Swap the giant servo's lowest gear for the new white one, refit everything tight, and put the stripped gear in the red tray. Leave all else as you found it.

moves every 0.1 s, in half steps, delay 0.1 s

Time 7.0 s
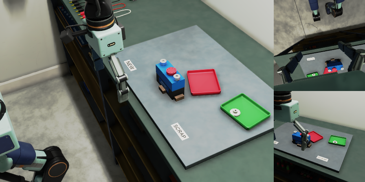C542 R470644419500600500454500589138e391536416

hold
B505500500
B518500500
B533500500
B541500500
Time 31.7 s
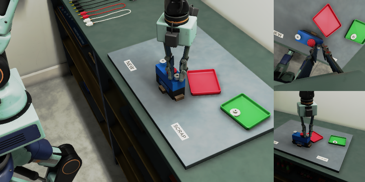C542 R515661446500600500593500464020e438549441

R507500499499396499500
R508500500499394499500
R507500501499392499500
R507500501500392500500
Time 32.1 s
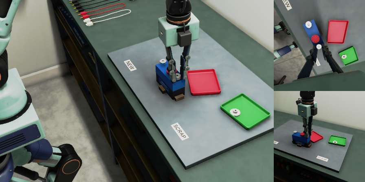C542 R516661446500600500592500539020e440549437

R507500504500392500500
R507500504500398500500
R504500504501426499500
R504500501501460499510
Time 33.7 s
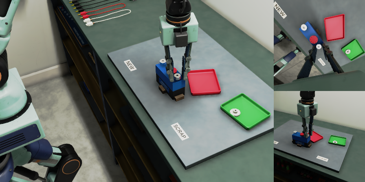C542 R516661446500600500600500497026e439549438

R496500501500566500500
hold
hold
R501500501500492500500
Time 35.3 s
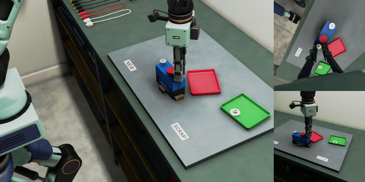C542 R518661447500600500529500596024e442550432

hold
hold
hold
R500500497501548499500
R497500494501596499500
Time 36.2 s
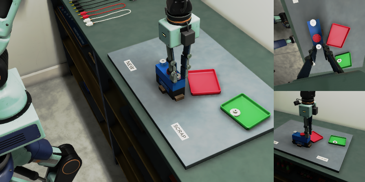C542 R517661446500600500592500538026e440549436

R494500500500612500500
R493500501500604500490
R496500501500566500500
R499500501500526500500
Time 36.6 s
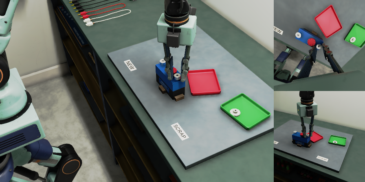C542 R515661446501600500593499462022e438549440

hold
R501500499500492500500
R504500499500454500494
R506500497500414500500
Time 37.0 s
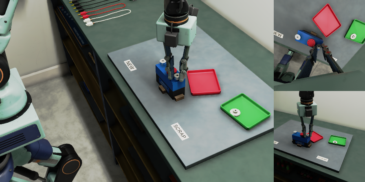C542 R515661446501600500593499464020e438549441

R507500499500396500500
R507500501499392499500
R507500501499392499500
R506500503500394500500
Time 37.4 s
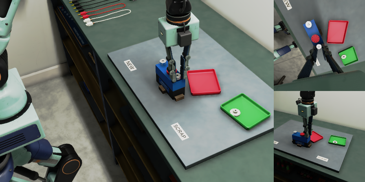C542 R517661446500600500592500539020e440549437

R507500504500392500500
R504500504499398499500
R504500504499428499500
R503500503500460500510
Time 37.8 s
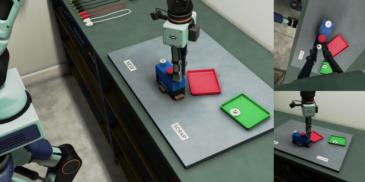C542 R517661447500600500540500592020e441549433

R503500500500484500506
hold
hold
R499500501500508500500
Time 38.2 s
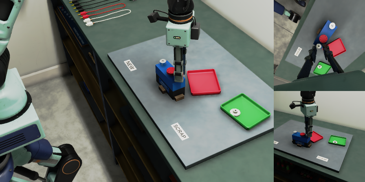C542 R518661447500600500529500596026e442550432

R499500499500548500500
R496500496500590500500
R496500496500608500500
R496500496501614499500e493498513
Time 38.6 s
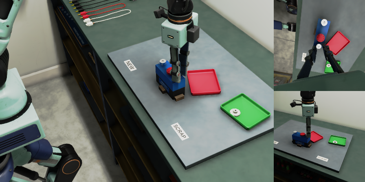C542 R517661447500600500568500574026e441549434

R494500497503614500500
R492500497501612501500
R493500501500614500500
R493500501500604500490
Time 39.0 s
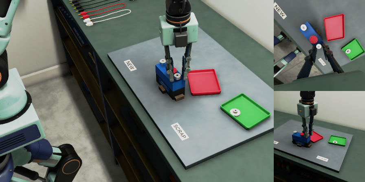C542 R516661446500600500600500497026e439549437

R496500501500566500500
R499500499500524500500
R500502500500504500500
hold
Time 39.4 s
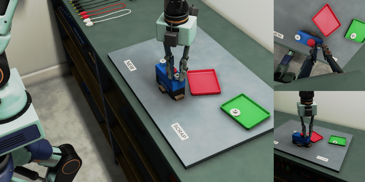C542 R515661446501600500591499458020e438549441

R500502500500500500494
R501502499500492500500
R504500499500452500500
R507500499499410501500
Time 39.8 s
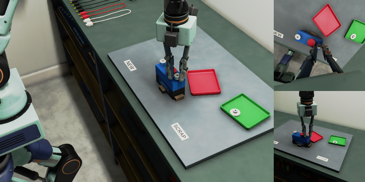C542 R515661446501600500593499465020e438549441

R508500500500392500500
R507500501500388500500
R507500501499388499500
R507500504499384499500
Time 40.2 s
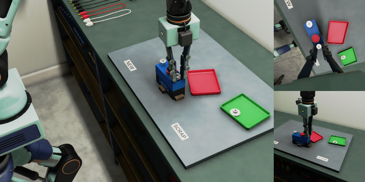C542 R517661446500600500590500543020e440549436

R507500504500388500500
R504500504500396500500
R503498503501434499500
R501496501500474500500
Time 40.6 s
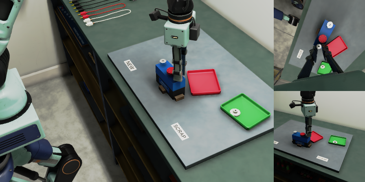C542 R517661447500600500533500594020e441550432

R503496500500496500500
hold
R501496499
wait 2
R501498499
R501500499501500499510
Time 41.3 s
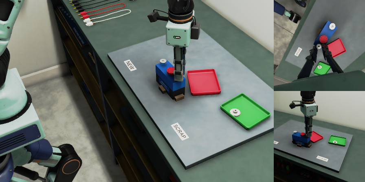C542 R518661447500600500529500596020e442550432

R501500499501500499506
hold
R499502501
R499502501500508500500
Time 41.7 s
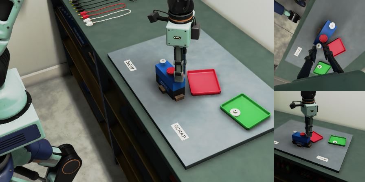C542 R518660447500600501529499596026e442550431

R497502497500548500500
R496500496500590500500
R494500497500608500500
R493500496500614500500
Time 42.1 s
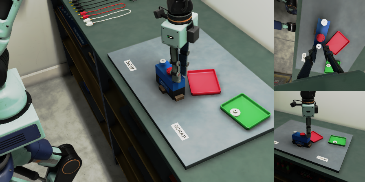C542 R517661447501600500567499574026e441549433

R493500496501614501500e494498517
R493500499501614501500e496498516
R494500500500616500500
R494500503500604500490
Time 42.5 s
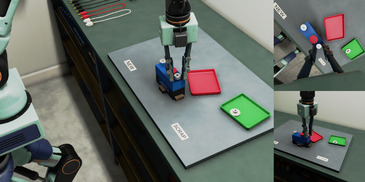C542 R516661446500600500600500496026e439549438

R496500501500564500500
R497502500500522500500
R500500500500504500500
R500500500500492500500
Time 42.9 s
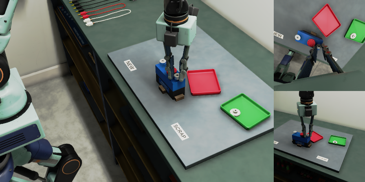C542 R515661446501600500591499458020e438549441

R503500500500452500494
R504500499500410500500
R507500499499390501500
R508500500500386500500
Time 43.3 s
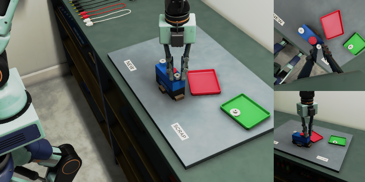C542 R516661446500600500600500501020e439549439

R507500501500384500500
R506500503499384499500
R504500504499388499500
R504500504500394500500
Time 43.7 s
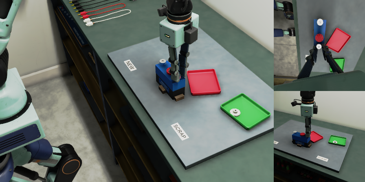C542 R517661447500600500564500577020e440549434

R503498503500434500500
R501496501500476500500
hold
R501496499
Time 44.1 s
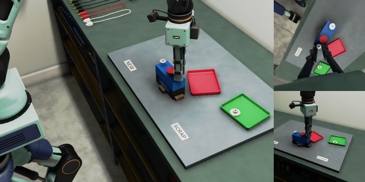C542 R517660447500600500529500596020e441549432

hold
hold
R501498499
R501500499500500500510
R500500500500500500506
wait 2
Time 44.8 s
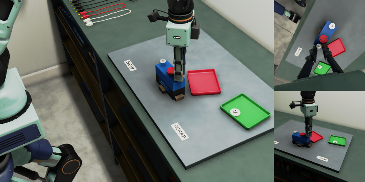C542 R518660447500600500529500596026e442549432

R500502500500508500500
R499502499500548500500
R496500496500590500500
R496500496500608500500e492498514
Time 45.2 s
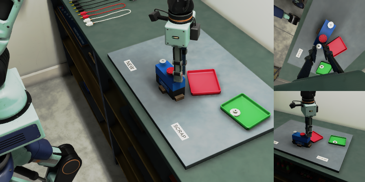C542 R518661447500600500543500590026e441549433

R496500496500614500500
R494502497500612500500
R492500500500614500500
R492500500500614500500
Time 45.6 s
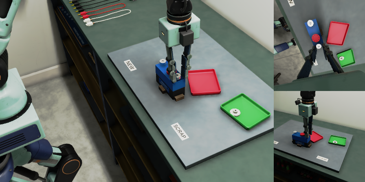C542 R517661446500600500596500528026e440549437

R494500500500608500490
R496500501500566500500
R499500501500524500500
hold
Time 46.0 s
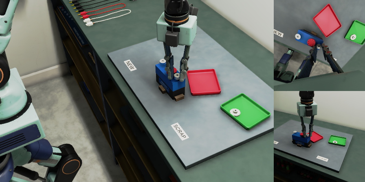C542 R515661446500600500591500459020e438549441

R500500500500492500500
R503500500500450500495
R504500499500408500500
R507500499500390500500
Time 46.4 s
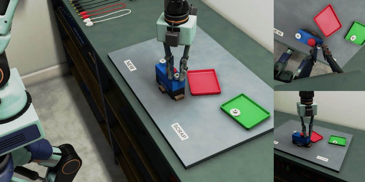C542 R515661446500600500596500472020e438549440

R507500501500390500500
R507500501500388500500
R506500503500384500500
R504500504500384500500
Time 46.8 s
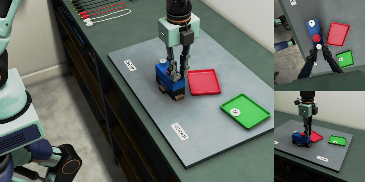C542 R517661446500600500585500552020e440549436

R504498504500396500500
R503496503500436500500e503500480
R501494501501478499500
hold
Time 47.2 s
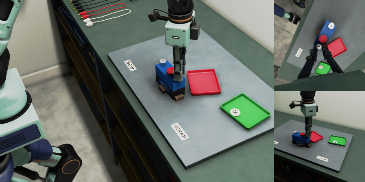C542 R517661447500600500530500595020e442550431

hold
R501496499500500500500
hold
hold
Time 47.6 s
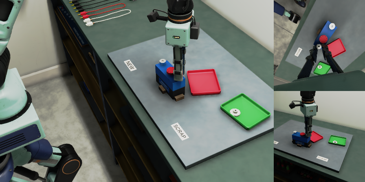C542 R517660447500600500529500596020e441549431

R500498500
R500500500499500499510
R500500500499500499506
hold
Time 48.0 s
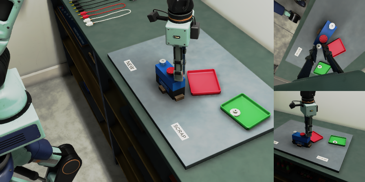C542 R518660447500600500529500596027e441549431

hold
R500502500500508500500
R499502499500548500500
R496502496501590501500
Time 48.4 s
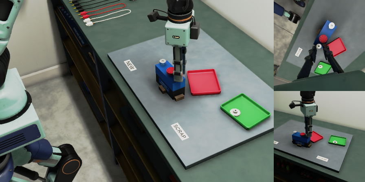C542 R518660447501600500536500593026e441549431

R494500494501608501500
R494500494500614500500
R493500499500614500500
R493500499500612500500
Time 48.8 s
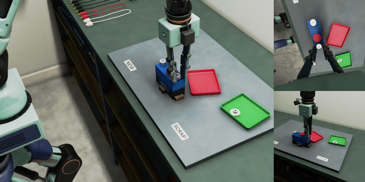C542 R516661446500600500592500538026e440549436

R494500500500614500500
R494500503500604500490
R496500501500564500500
hold
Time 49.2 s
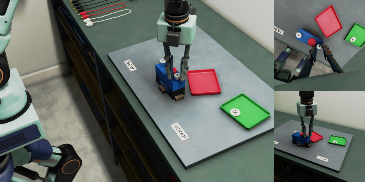C542 R515660446500600500593500462021e438549441

hold
R500500500500492500500
R501500499500452500494
R504500499500410500500
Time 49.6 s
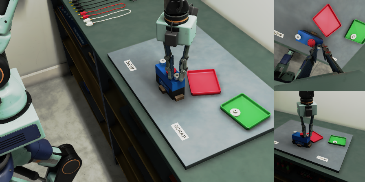C542 R515660446500600500593500464020e438549441

R507500499500390500500
R507500501500388500500
R507500501499384499500
R506500503499388499500e508500472
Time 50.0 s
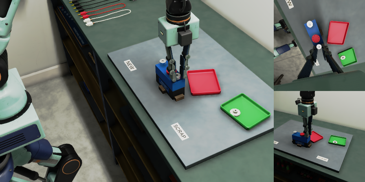C542 R516660446500600500590500544020e439549437

R506500503500388500500
R504498504500394500500
R503496503500434500500
R501494501500478500500
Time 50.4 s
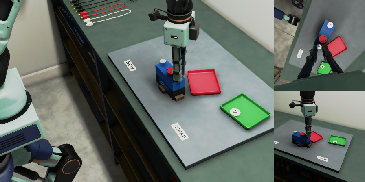C542 R517660447500600500533500594020e441549432

hold
hold
R501498499
R501500499501500499510
R500500500501500499506
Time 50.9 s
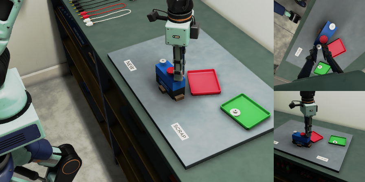C542 R517660447500600500529500596020e441549431

R500500500
hold
R500502500500508500500
R497502497500548500500
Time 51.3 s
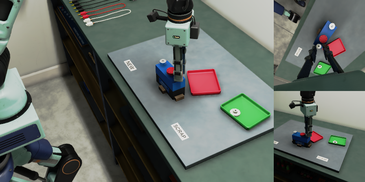C542 R518660447501600500530500595026e441549431

R496502496501590501500
R496500496501608501500
R494500497500614500500
R493500499500614500500
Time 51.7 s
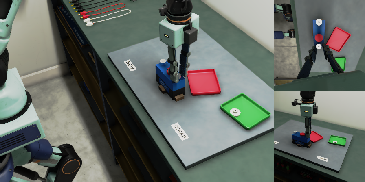C542 R517660446500600500582500557026e440549434

R493500499500614500500
R493500499500614500500
R493500501500604500490
R496498501500566500500
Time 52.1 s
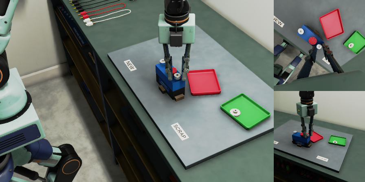C542 R515660446501600500597499477026e438549439

R499500501500524500500
R500500500
hold
R500500500500498500494
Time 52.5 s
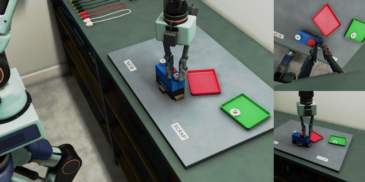C542 R515660446501600500591499458020e437548441

R500500500500492500500
R503500500500452500500
R506500500500410500500
R507500499500390500500
